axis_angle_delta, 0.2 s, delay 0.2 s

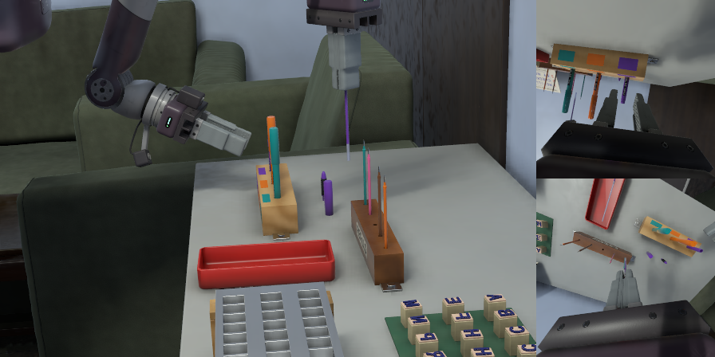R 522 -170 220, 0 -1 -100, -39 92 -1, 3. L 413 44 92, 84 -34 -43, 38 93 -1, 30. Base. Camera 165 -1286 466, 20 93 -31, 97 -23 -6

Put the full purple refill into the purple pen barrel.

right position: -1.0 9.7 0.8; rotation: 0.03 0.04 1.00 9.4; gripper: 0.0
left position: 0.0 0.0 0.0; rotation: -0.30 -0.93 -0.22 0.1
base: 0.0 0.0 0.0
